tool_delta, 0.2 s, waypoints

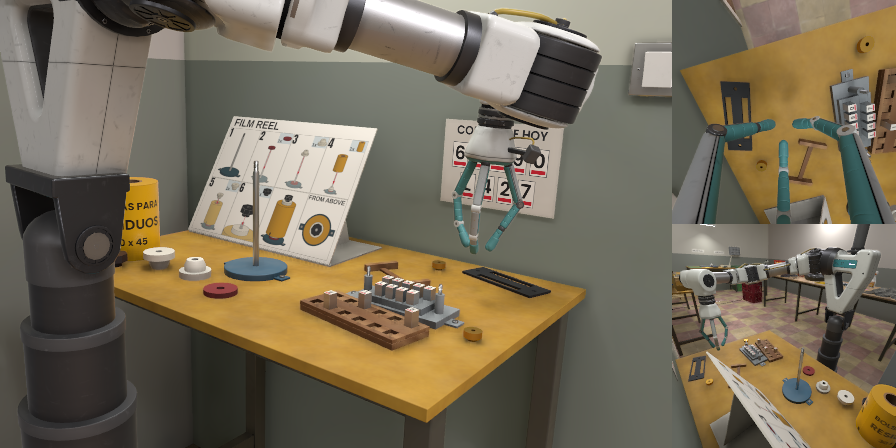R 253 271 1050, -6 100 2, -99 -6 -11, 31, tips 0 -22 200, 19 11 200, -19 10 200. Base. Camera 1162, 1 23 97, 100 -3 0

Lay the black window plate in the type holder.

R454440500505503459500t500500500i500499500m500500500 B500500500
